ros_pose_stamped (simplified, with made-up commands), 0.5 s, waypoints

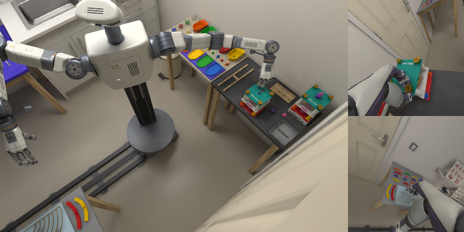R 390 -487 405, 0 0 -100, 100 0 0, 96, tips 15 -12 123, 21 106 124, 4 106 125, -13 107 122, -28 104 102. L 264 751 166, 1 0 -100, -89 45 -1, 18, tips 16 -30 124, 24 -64 126, 7 -61 125, -10 -43 56, -22 -42 51. Base. Camera 891 60 1276, -46 9 -88, 30 95 -6
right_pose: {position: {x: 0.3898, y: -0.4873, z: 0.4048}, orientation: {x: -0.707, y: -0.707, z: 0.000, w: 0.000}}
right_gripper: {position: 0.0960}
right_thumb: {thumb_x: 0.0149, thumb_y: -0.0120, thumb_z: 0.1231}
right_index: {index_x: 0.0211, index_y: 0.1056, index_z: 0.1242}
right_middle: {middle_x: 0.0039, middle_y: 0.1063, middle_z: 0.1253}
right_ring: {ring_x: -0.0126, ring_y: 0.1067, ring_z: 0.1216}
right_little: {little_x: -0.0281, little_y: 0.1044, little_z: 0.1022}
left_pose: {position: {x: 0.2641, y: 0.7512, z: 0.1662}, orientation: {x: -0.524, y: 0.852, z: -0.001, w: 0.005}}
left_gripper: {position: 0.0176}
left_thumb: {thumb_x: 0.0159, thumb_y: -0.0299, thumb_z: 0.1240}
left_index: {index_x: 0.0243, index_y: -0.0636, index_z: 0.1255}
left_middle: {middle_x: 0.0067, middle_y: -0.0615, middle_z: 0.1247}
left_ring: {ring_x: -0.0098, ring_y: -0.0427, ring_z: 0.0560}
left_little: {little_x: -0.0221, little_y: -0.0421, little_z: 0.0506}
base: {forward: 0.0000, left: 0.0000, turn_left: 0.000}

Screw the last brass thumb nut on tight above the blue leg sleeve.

right_pose: {position: {x: 0.3905, y: -0.4870, z: 0.4046}, orientation: {x: -0.707, y: -0.707, z: 0.000, w: 0.000}}
left_pose: {position: {x: 0.2641, y: 0.7518, z: 0.1655}, orientation: {x: -0.689, y: 0.725, z: -0.001, w: -0.001}}
left_gripper: {position: 0.0310}
left_thumb: {thumb_x: 0.0158, thumb_y: -0.0224, thumb_z: 0.1244}
left_index: {index_x: 0.0242, index_y: -0.0707, index_z: 0.1255}
left_middle: {middle_x: 0.0067, middle_y: -0.0694, middle_z: 0.1248}
left_ring: {ring_x: -0.0098, ring_y: -0.0417, ring_z: 0.0580}
left_little: {little_x: -0.0221, little_y: -0.0411, little_z: 0.0516}
